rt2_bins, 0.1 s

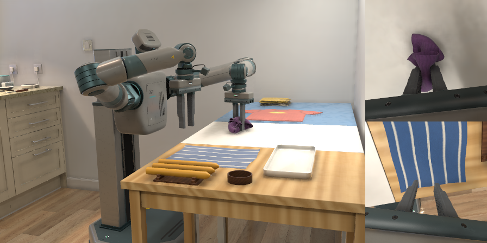R 480 -412 911, 0 0 -100, -25 -97 0, 40. L 547 20 817, 0 0 -100, -97 24 0, 19. Base. Camera 1095 -1724 1183, -43 89 -18, 90 43 -3

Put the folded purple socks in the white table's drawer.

0 128 128 128 128 128 128 175 128 127 139 128 128 150 236 128 128 128
